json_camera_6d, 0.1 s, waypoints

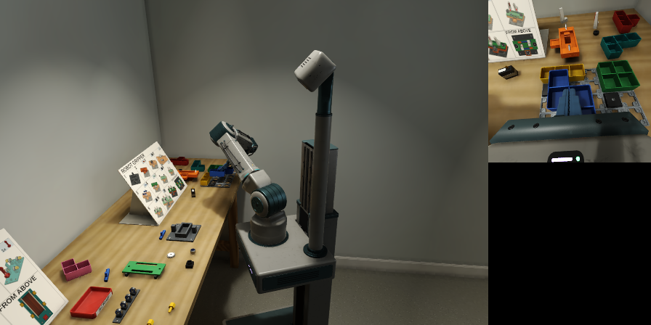R -129 38 1862, -72 60 34, 14 -36 92, 1. Base. Camera 771, -2 -93 -35
{"arm": {"position": [-0.129, 0.038, 1.862], "rotation": [-0.674, -0.718, -0.172, 0.143, -0.355, 0.924], "gripper": 0.001}, "base": [0.000, 0.000, 0.000]}

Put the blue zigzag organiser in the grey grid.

{"arm": {"position": [-0.129, 0.038, 1.862], "rotation": [-0.674, -0.719, -0.172, 0.143, -0.355, 0.924], "gripper": 0.000}, "base": [0.000, 0.000, 0.000]}
